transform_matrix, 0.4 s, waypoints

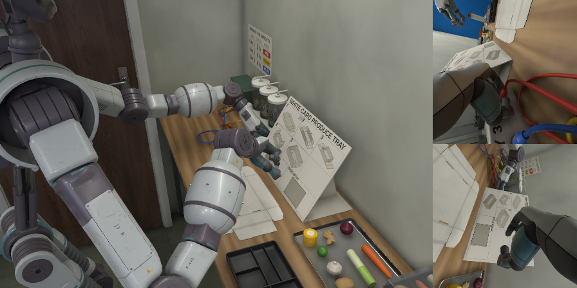R 633 -317 999, 53 -43 -73, 67 74 5, 16, tips 24 33 134, 26 84 135, 9 54 93. L 910 56 840, 61 -30 -73, 44 90 0, 2, tips 31 -41 131, 29 -72 134, 9 -55 79. Base. Camera -82 -1052 1730, 46 71 -53, 82 -57 -6
right matrix: -0.523 0.667 0.530 0.633 0.514 0.743 -0.428 -0.317 -0.679 0.049 -0.732 0.999; gripper: 0.016; thumb: 0.024 0.033 0.134; index: 0.026 0.084 0.135; middle: 0.009 0.054 0.093
left matrix: -0.660 0.438 0.611 0.910 0.318 0.899 -0.300 0.056 -0.681 -0.004 -0.733 0.840; gripper: 0.002; thumb: 0.031 -0.041 0.131; index: 0.029 -0.072 0.134; middle: 0.009 -0.055 0.079
base: 0.000 0.000 0.000

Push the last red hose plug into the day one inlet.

right matrix: -0.526 0.668 0.527 0.635 0.517 0.743 -0.426 -0.318 -0.675 0.049 -0.736 0.997; index: 0.026 0.083 0.135
left matrix: -0.658 0.455 0.601 0.915 0.329 0.891 -0.314 0.049 -0.678 -0.008 -0.735 0.840; gripper: 0.000; thumb: 0.027 -0.063 0.121; index: 0.031 -0.052 0.123
